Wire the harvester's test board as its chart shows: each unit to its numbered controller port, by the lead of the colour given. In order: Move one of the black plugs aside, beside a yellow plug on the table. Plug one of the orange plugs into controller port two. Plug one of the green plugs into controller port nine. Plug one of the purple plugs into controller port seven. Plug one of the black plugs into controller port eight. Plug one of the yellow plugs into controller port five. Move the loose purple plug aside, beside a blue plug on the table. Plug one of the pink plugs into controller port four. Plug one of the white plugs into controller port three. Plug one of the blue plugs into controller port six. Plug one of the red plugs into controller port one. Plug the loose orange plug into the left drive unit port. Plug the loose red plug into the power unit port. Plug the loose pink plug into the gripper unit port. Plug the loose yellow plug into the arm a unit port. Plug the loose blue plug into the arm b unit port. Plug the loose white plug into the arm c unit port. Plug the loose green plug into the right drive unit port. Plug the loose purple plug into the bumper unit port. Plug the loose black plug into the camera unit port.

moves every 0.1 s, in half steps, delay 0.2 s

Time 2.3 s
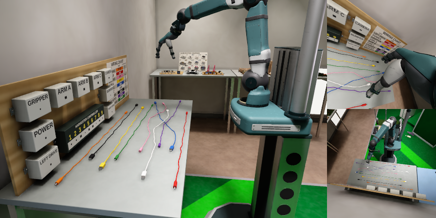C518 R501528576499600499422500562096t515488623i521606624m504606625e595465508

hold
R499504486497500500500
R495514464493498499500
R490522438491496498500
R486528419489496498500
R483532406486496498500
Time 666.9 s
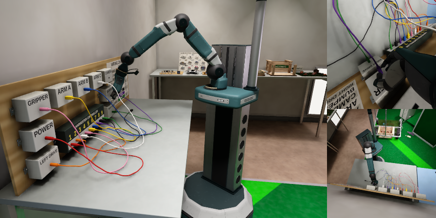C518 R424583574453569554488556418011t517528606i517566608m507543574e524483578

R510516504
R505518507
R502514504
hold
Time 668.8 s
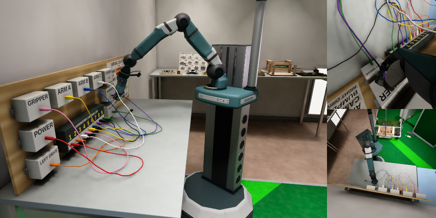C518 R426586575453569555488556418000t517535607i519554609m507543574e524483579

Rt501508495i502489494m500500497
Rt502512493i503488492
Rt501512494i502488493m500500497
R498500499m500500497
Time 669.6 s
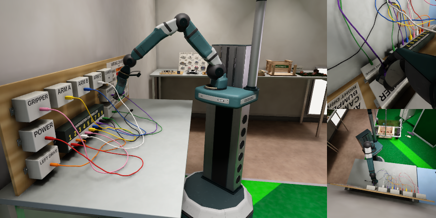C518 R426586575453569555488556418000t517539604i520549606m507543569e524483579

Rt501506498i501494496m500500497
Rt501507497i501493495m500500497
Rt501509496i501492494m500501498
R497500500t502512494i503489492
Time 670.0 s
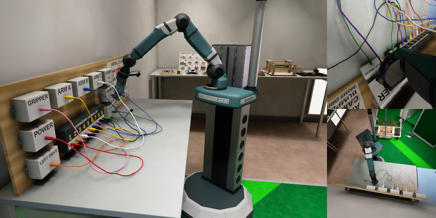C518 R426586575453569555488556418000t518539605i520548607m507543565e524483578

R497504503t503516490i504485488m500501499
R499508507i504485487
R496506507500502500500t503518489i504484486
R493500505t503516491i504485488
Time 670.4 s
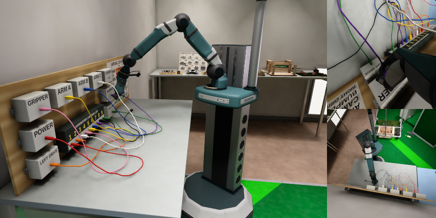C518 R426586575453569555488556418000t518540605i520548607m507544563e523483579

R493496502t502512493i503488491m500501499
R494498500t501505498i501497497
Rm500500501
Rm500499502
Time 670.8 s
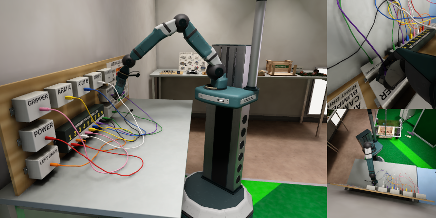C518 R425586576453569555487556418000t517540606i520549608m507545562e523484579

Rt502508496i502490493
hold
Rt501508496i501490494m500500499
Rt501504498i501496496m500500502
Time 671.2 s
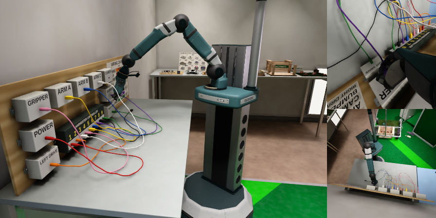C518 R424586576453569555487556418000t517540606i520550608m507544564e522484579

R503500500t501496501i499507499m500497504
R507500498t500490502i498515500m499499509
R511498496t500489502m499500508
R509494492500498500500t500492502i499510501
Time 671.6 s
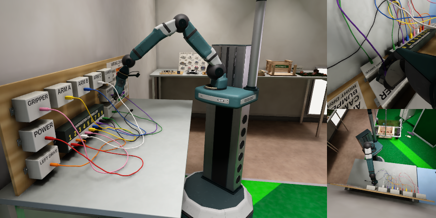C518 R425587576453569555487556418000t517539606i519553607m507543567e523484579

R508492491t500497499m500500502
R504496493500498500500i499501500m500500502
Rm500500501
R500500500i500499500
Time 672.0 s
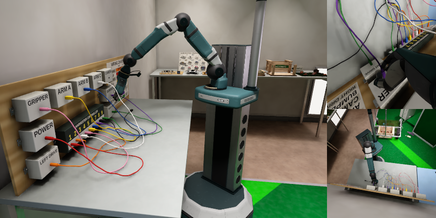C518 R426585574453569554488556418009t517530607i518565608m506543573e524482578

hold
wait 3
R500498500t500505500i500494499
hold
Ri501495500
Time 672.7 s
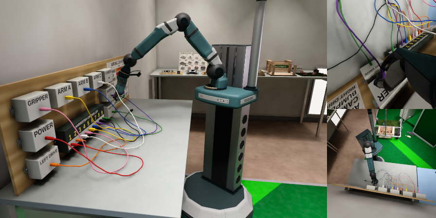C518 R426585574452569554488556418009t517530606i518564608m506543574e524482578

Ri500495500
Ri500495500
Rt500501500i500495500
Rt500502500i501495500
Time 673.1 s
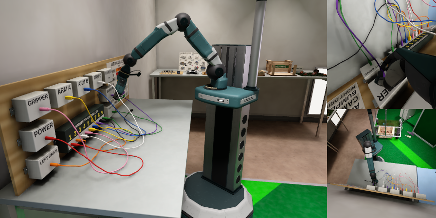C518 R426585574452569554488556418001t517535606i518558608m506543574e525482578

Rt500503500i501495499
Rt500500499i500498498
Rt501504497i501495496m500500498
Rt501507495i501492494m500500497
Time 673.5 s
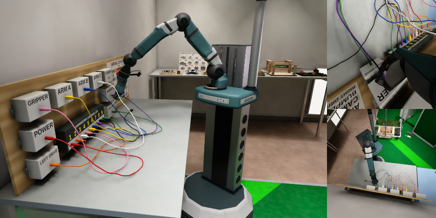C518 R426585574452569554488556418000t518536607i519554609m506543574e525482578

Rt501508496m500500497
Rt501509496i502491495m500500497
Rm500500497
Rt501510495m500500497
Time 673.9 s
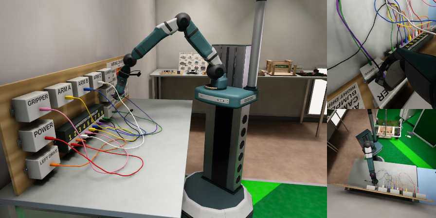C518 R426585574452569554488556418000t517535606i519554608m506543571e525482578

Rt501510495i501490494m500500497
Rm500500497
Rt502511495i501489494m500500497
R498498499t502512494i502488493m500500497
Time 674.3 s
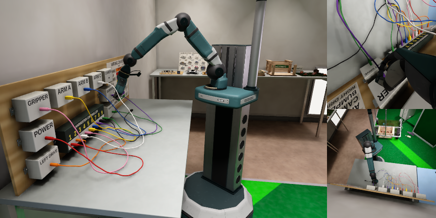C518 R427585574453569554488556418000t517536606i520554608m506543567e525482578

R497498497t502513493i503488492
R494496498t502514493i503487492m500501498
R491498498
R490498499
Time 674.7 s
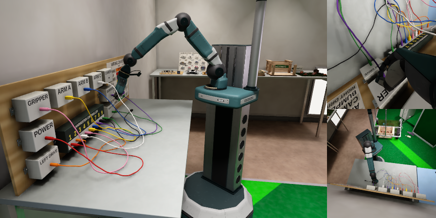C518 R427585574453569554488556418000t517536606i519553608m506543564e525482578

R489498501
R487496502
hold
hold
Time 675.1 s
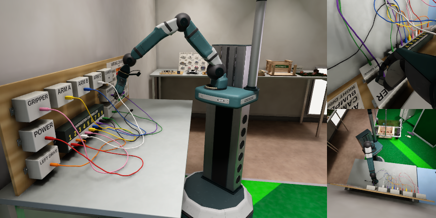C518 R426585574453569554488556418000t518537606i519552608m506544563e524483578

R489498501t502514493i503487491m500501499
R486498501t502514492i503486490
R485500503
hold
R486498501
R486496498
